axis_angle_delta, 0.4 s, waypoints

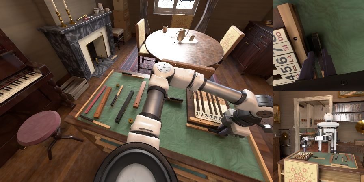R 436 -443 56, 0 0 -100, -95 31 0, 16. Base. Head -1 47. Camera 249 -1 572, 68 -1 -74, -2 -100 0

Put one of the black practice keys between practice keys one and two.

position: 0.0 0.0 -1.2
head: 0.1 -0.1
